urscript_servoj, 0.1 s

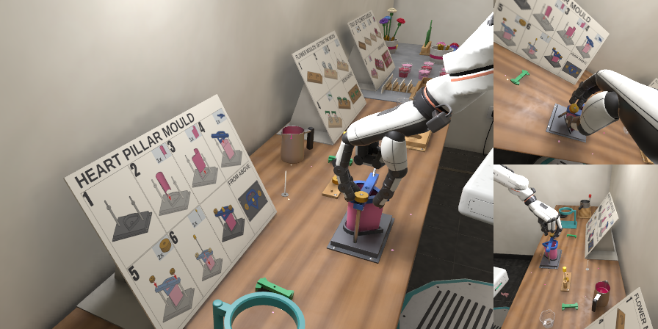R joints -76 7 119 -63 63 85, 297 452 135, 0 -1 -100, 100 4 0, 31, tips 21 41 177, 34 93 178, 9 94 178, -14 57 94, -30 55 85. Torso joints 426. Base. Camera 25 1139 560, 56 -69 -46, -77 -63 0
servoj([-1.3307, 0.1212, 2.0698, -1.1040, 1.0919, 1.4869])
rq_move(197)
set_thumb([0.021, 0.041, 0.177])
set_index([0.034, 0.093, 0.178])
set_middle([0.009, 0.094, 0.178])
set_ring([-0.014, 0.057, 0.094])
set_little([-0.030, 0.055, 0.085])
set_torso([0.426])
set_base([0.000, 0.000, 0.0000])

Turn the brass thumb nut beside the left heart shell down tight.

servoj([-1.3254, 0.1056, 2.0875, -1.1030, 1.0894, 1.4851])
rq_move(203)
set_thumb([0.022, 0.042, 0.176])
set_index([0.034, 0.092, 0.177])
set_middle([0.009, 0.088, 0.176])
set_ring([-0.014, 0.057, 0.093])
set_base([0.000, 0.000, -0.0002])
